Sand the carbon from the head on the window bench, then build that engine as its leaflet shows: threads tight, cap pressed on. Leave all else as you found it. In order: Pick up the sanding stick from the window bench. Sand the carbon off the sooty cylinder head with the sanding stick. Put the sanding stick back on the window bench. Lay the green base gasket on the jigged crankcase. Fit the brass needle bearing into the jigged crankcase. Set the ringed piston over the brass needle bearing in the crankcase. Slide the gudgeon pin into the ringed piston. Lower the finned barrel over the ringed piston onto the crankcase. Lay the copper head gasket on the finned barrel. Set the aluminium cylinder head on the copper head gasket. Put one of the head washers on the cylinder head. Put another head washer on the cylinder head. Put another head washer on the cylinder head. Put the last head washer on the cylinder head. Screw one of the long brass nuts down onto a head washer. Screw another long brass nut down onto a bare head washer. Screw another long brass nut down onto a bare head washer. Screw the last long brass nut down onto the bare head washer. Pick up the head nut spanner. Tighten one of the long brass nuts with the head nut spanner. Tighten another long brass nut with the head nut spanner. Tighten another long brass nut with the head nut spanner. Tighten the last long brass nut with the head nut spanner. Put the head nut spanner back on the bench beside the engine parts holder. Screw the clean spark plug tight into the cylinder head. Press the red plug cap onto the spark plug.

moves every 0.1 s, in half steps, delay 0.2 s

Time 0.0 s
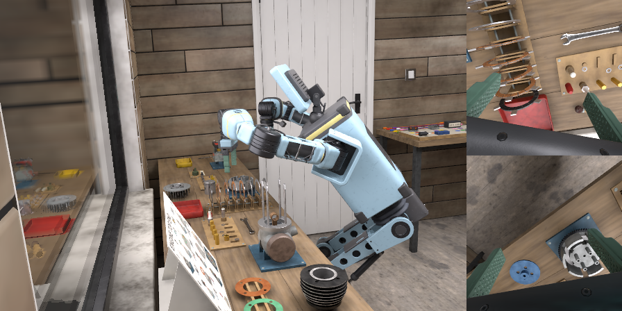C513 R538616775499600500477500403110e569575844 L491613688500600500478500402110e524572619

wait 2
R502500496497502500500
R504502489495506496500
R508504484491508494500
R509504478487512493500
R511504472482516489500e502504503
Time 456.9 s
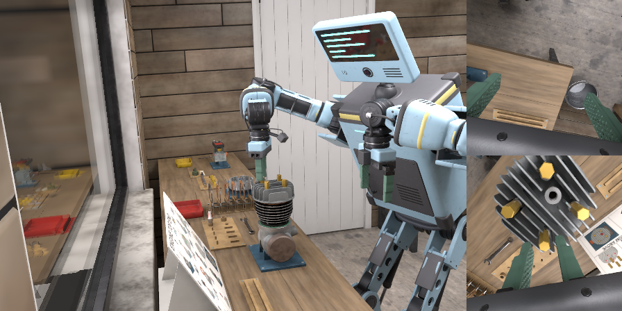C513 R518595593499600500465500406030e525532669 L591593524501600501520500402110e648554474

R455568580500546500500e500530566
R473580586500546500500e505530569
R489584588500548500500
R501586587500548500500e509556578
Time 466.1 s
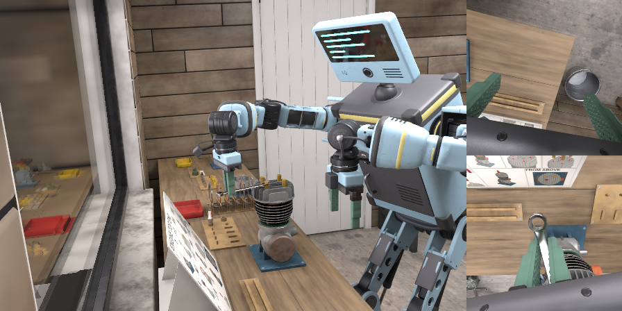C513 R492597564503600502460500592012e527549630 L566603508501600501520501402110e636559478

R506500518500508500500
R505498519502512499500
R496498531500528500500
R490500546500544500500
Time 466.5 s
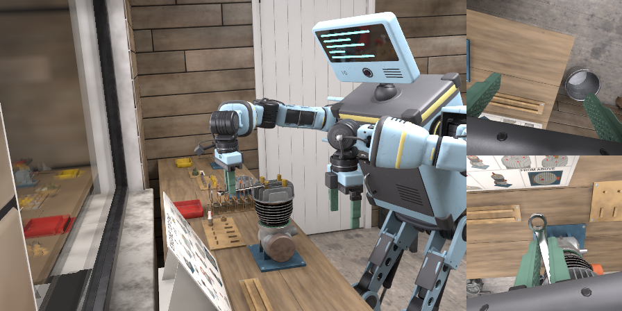C513 R493597566502600501466499594012e525549635 L566603508501600501520501402110e636559478

R491500554501550502500
R496498558501552502500
R504498558501552502500
R509498558503554500500
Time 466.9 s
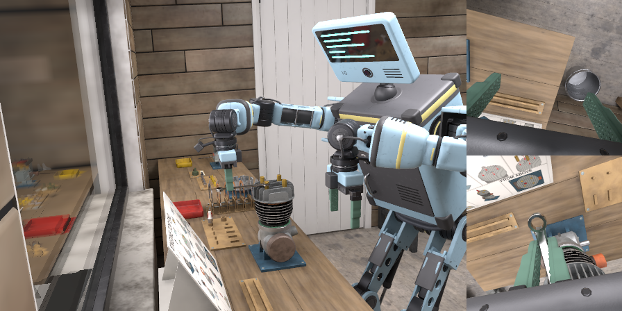C513 R492597575502600500494500600012e522548645 L566603508501600501520501402110e636559478

R515498556503552500500
R520498555503552500500e499490558
R527498555504554499500e502486556
R533498553504554499500
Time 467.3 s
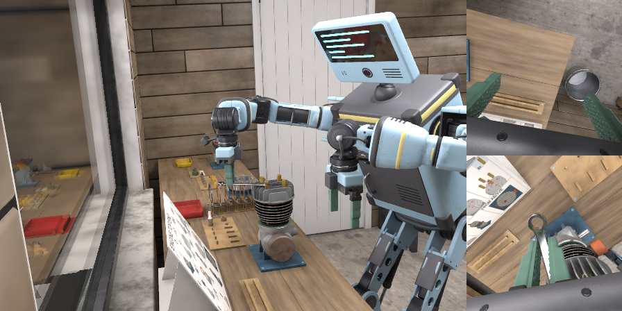C513 R493597586501600499533501594012e520548659 L566603508501600501520501402110e636559478

R538498549504554499500
R542498546503552498500
R549498541503554498500
R549498535503550498500e508490537
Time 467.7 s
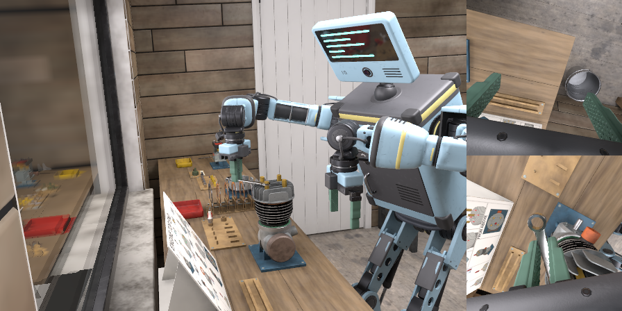C513 R499597597500600499567501574012e521546671 L566603508501600501520501402110e636559478

R534498522503532498500
R518498511
hold
hold
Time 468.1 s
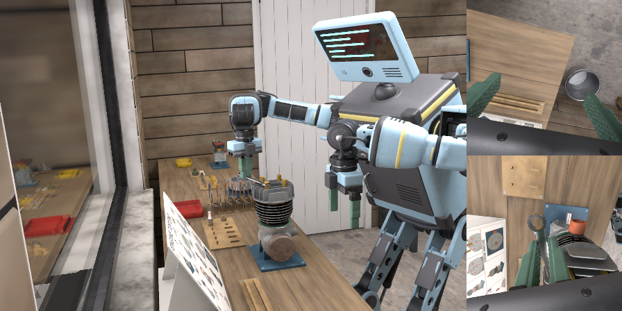C513 R506598603499600500587501549012e522545679 L566603508501600501520501402110e636559478

R500498500502492496500
R491498494502482496500
R491500494502484499500
R498500497
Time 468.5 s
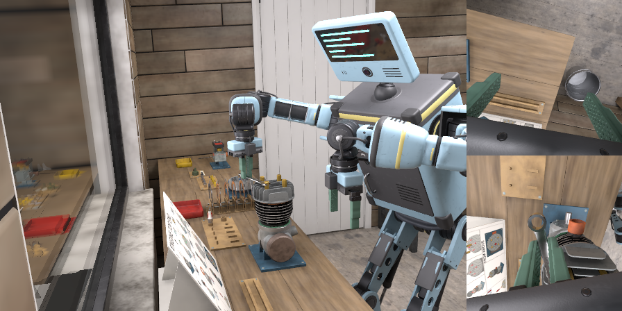C513 R506597603500600500587500550012e522545678 L566603508501600501520501402110e636559478

hold
hold
R488500511
R476500518500496497500
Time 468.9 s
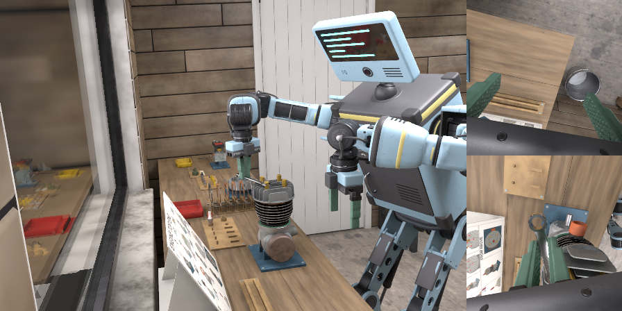C513 R505597602500600501584500555012e522545677 L566603508501600501520501402110e636559478

R467500510500486497500
R463500491500472500500
R456500458498450501500
R448500432498430501500e491502416
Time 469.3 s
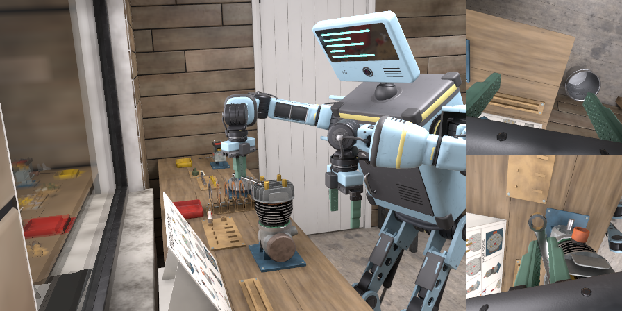C513 R500597604501600501581498559012e521546677 L566603508501600501520501402110e636559478

R451502412500420500500e497502397
R462502403500416500500e502506388
R478500406497422500500e510508392
R493500412497430500500e517508404
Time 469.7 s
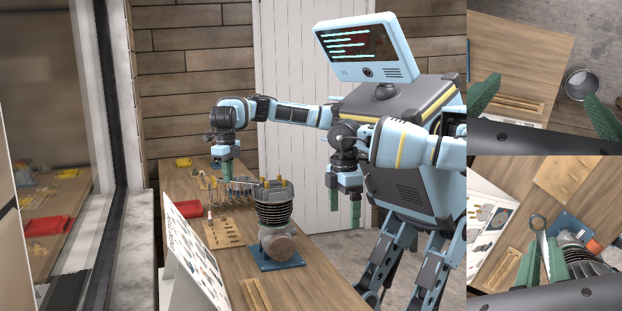C513 R490597591501600501544498590012e520547661 L566603508501600501520501402110e636559478

R501498429498444501500
R503500448498460501500
R502502473500478500500
hold
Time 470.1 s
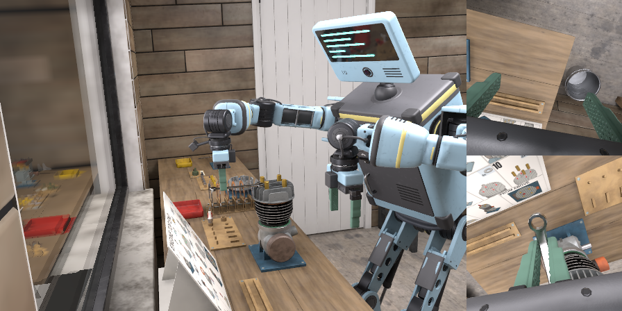C513 R487597572501600501493499600012e523549639 L566603508501600501520501402110e636559478

R500498500
hold
R500498500498500501500
R506494501498500504500
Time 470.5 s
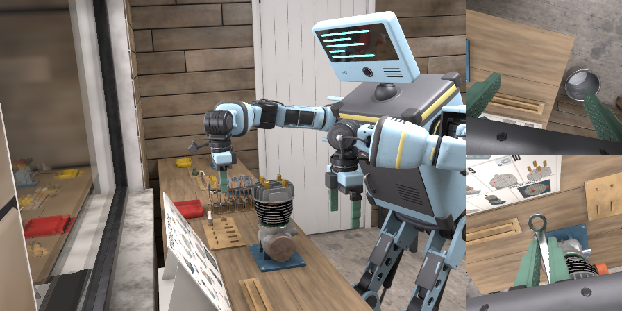C513 R487597569501600501483499599012e525550635 L566603508501600501520501402110e636559478

R511490504498500507500
R511494504
R508498504
R504500505
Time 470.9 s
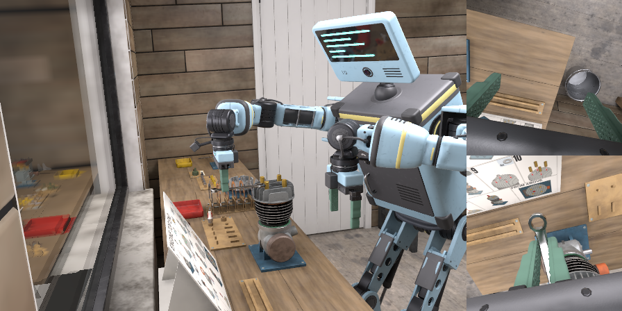C513 R489596569497600500483500599012e524548638 L566603508501600501520501402110e636559478

R500500507
R501498512500504500500
R503498513500506500500
hold
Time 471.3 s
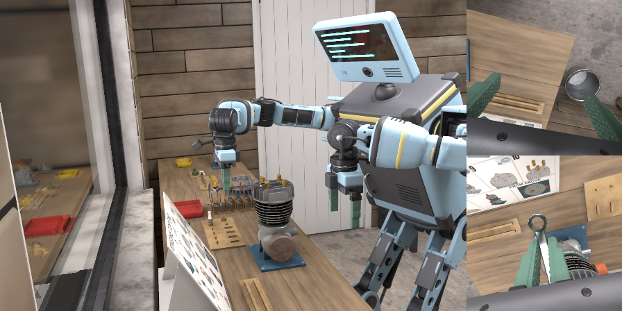C513 R489596570497600500483500599012e523548640 L566603508501600501520501402110e636559478

hold
R501500502502498499500
hold
hold
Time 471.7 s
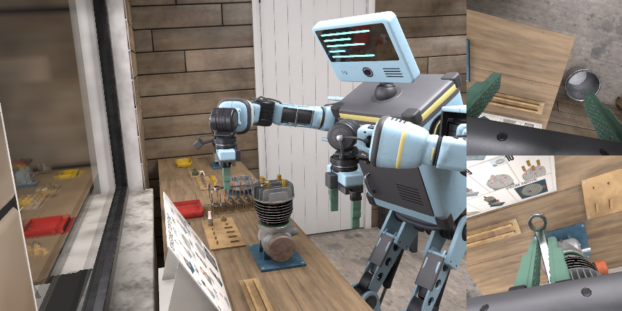C513 R490596572497600499487500599012e523548642 L566603508501600501520501402110e636559478

R504500509500502500500
R509500516500508500500
R511498517500510500500
R509498518502512499500
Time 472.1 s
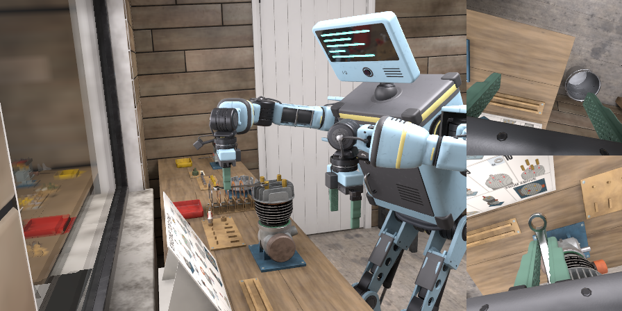C513 R490596573497600500488500599012e522548643 L566603508501600501520501402110e636559478

R506498531502528499500
R505500546502542499500e494490548
R510500556500550497500e494490558
R516500563502556496500e495492559 Le502498499
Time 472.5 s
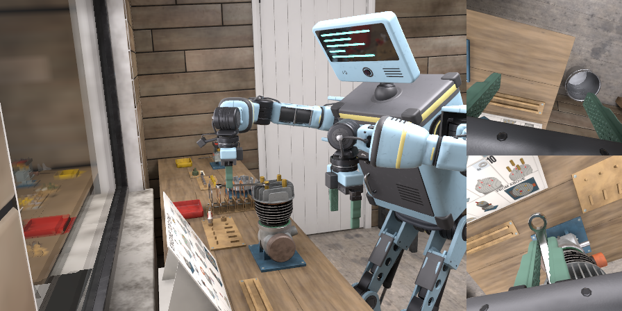C513 R492596577497600500502500600012e521548649 L566603508501600501520501402110e636559478

R521500564502558496500
R529498561504556495500
R534498557504556495500
R541498554504556495500
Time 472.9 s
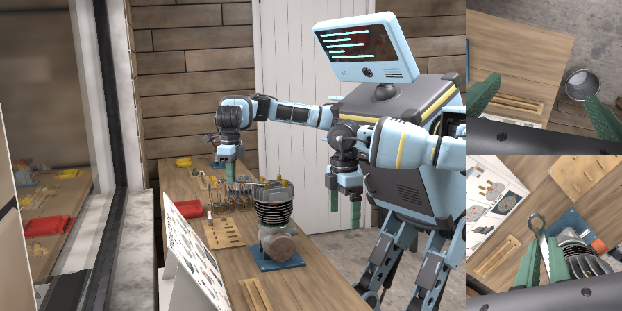C513 R494596588497600499540502592012e520546662 L566603508501600501520501402110e636558478

R547498552504556495500e506490548
R550498545502552493500e508488544
R536498531502534493500
R522500516
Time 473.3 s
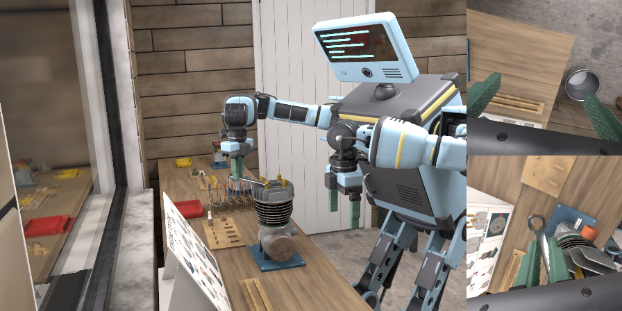C513 R500596598497600499572503569012e521545673 L566603508501600501520501402110e636558478

hold
hold
R516500511504506495500
R520500513504510495500
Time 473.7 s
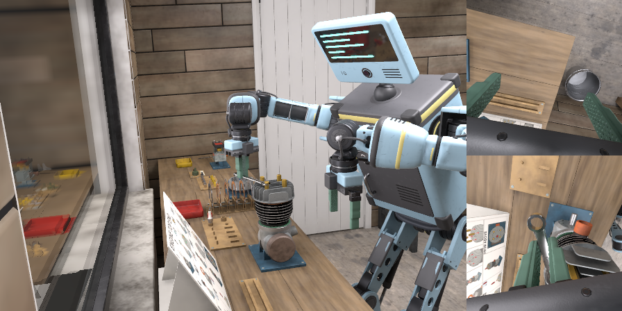C513 R503596600498600499581502559012e522544676 L566603508501600501520501402110e636558478

R521500514504512495500
R524500515504514495500
R524500515502514493500
R524500515502514493500
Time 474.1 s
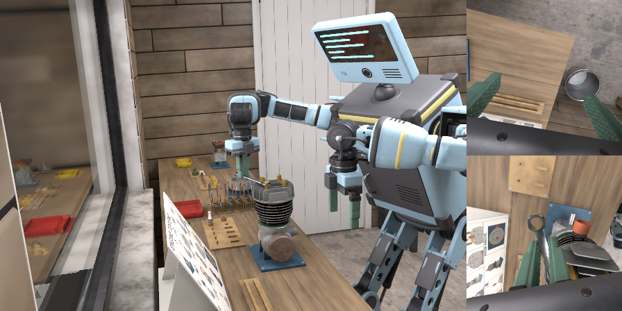C513 R504596601498600499583502556012e522544677 L566603508501600501520501402110e636558478

R523498513504512495500
hold
hold
hold
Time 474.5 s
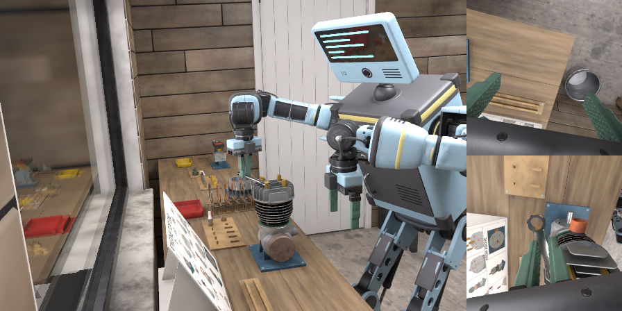C513 R505596602498600499587502550012e522544679 L566603508501600501520501402110e636558478

hold
R502502499502490496500
R492502493502478496500
R491500494502482496500
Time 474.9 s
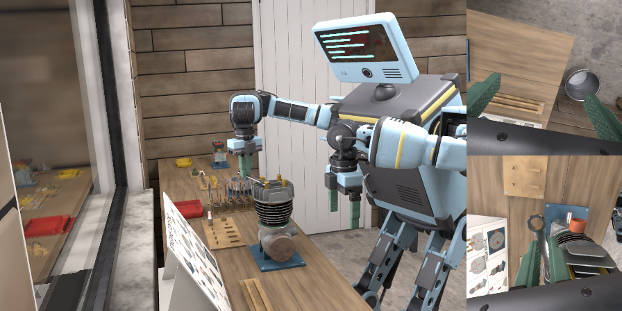C513 R506596603498600499587502549012e522544679 L566603508501600501520501402110e636558478

R495500496502490499500
hold
hold
R490502510
